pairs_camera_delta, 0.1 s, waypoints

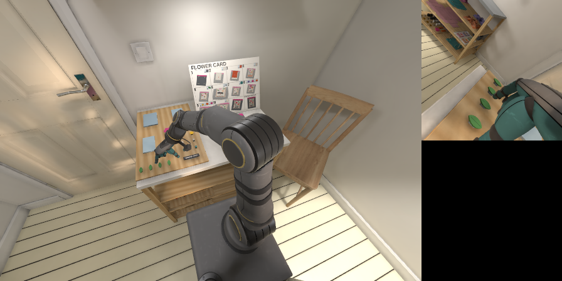R -194 83 623, 0 64 77, -95 24 -20, 59, tips 12 -10 103, 13 87 105, 5 36 64. Base. Head -18 50. Camera 579, 0 -64 -77

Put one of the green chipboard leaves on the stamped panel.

position x=+0 y=+3 z=+4 rotation rx=+0.0 ry=-0.2 rz=+0.3 grip=-15 thumb thumb_x=+1 thumb_y=+10 thumb_z=-3 index index_x=+0 index_y=-13 index_z=-8 middle middle_x=+0 middle_y=+0 middle_z=-1 | base forward=+0 left=+0 turn_left=+0.0 | head pan=+0.1 tilt=+0.0
